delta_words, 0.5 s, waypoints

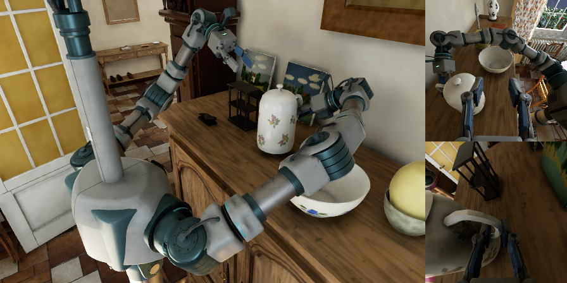R 278 441 914, -60 56 57, 80 41 44, 19. L 79 241 848, 52 46 -72, -81 -1 -59, 46. Base. Camera 1899, -2 51 86, 100 4 0

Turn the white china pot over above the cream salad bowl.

R left 67 up 44 near 20 ccw 13 tipleft 1 close 19 L left 1 near 1 tipaway 0 B500500500
